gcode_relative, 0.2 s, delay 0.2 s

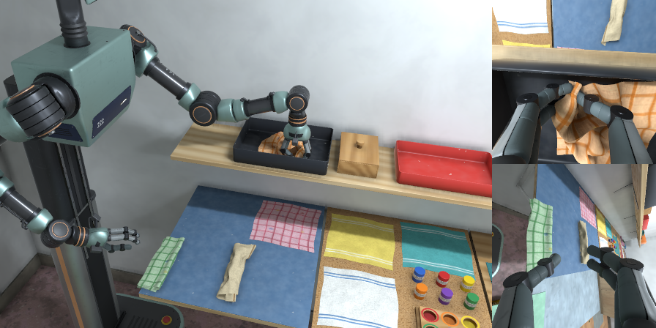R 175 -104 961, 68 54 -50, 59 0 80, 39, tips 0 -29 146, 12 28 147, -12 27 147. L 644 262 1127, 6 0 -100, -100 0 -6, 0, tips 0 8 140, 12 -9 143, -12 -10 143. Base. Camera 754 -1015 1975, -18 80 -56, 97 23 2

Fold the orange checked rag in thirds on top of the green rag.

T1 G91 G1 X0.0 Y0.0 Z0.0 A0.0 B0.0 C0.0 S39.0
T2 G91 G1 X-2.0 Y-0.1 Z-0.8 A0.0 B0.0 C0.0 S0.0
T2 M100 (thumb) 0.0 -1.1 0.4
T2 M100 (index) 0.0 1.2 0.1
